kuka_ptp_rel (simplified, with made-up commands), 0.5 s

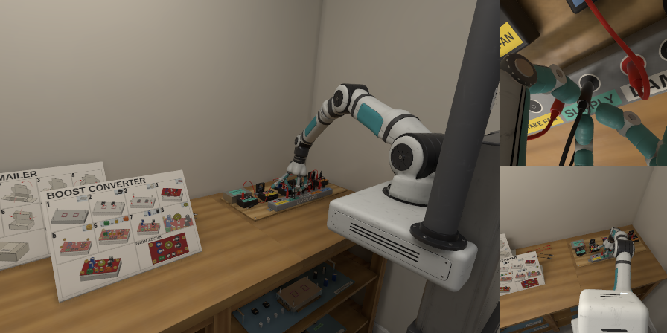R joints 23 63 65 11 53 145, 691 -231 73, 4 15 -99, -99 -8 -6, 21, tips 0 -19 133, 116 -38 126, 11 15 132, -11 15 133, -113 -37 129. Torso joints 814. Base. Camera -198 745 570, 76 -59 -28, -61 -79 4

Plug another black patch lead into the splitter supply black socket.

PTP_REL {A1 -0.05, A2 0.09, A3 -0.40, A4 -0.04, A5 0.29, A6 0.12}
GRIP(19.1)
SET_thumb({thumb_x 0.0, thumb_y 2.0, thumb_z -0.7})
SET_middle({middle_x -1.6, middle_y -0.4, middle_z -0.1})
SET_ring({ring_x 0.9, ring_y -2.0, ring_z 0.1})
